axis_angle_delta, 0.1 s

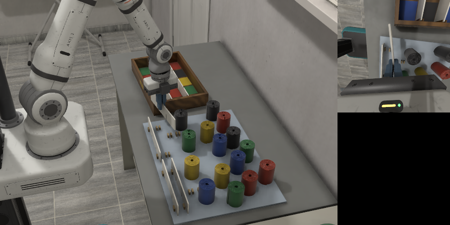R 443 140 902, 1 0 -100, 98 20 1, 3. Base. Camera 178 -1071 1804, 19 78 -60, 97 -24 -1

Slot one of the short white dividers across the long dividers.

position: 0.9 4.5 0.2; rotation: 0.02 0.01 1.00 9.6; gripper: 0.0
base: 0.0 0.0 0.0
